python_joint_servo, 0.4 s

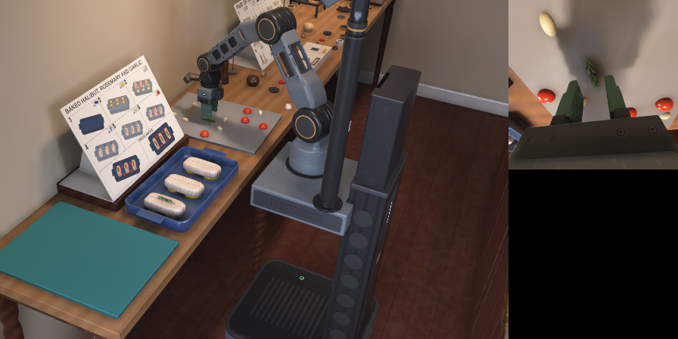R joints 15 30 105 0 46 -17, 497 -116 939, 0 0 -100, 4 -100 0, 34. Torso joints 517. Base. Camera -406 1572 1993, 32 -76 -56, -90 -43 6
arm.servo_j([0.261, 0.518, 1.825, 0.001, 0.800, -0.305])
arm.gripper.move(0.034)
torso.move(0.517)
base.move(0.000, 0.000, 0.000)

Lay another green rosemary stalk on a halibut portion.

arm.servo_j([0.260, 0.588, 1.825, 0.001, 0.729, -0.394])
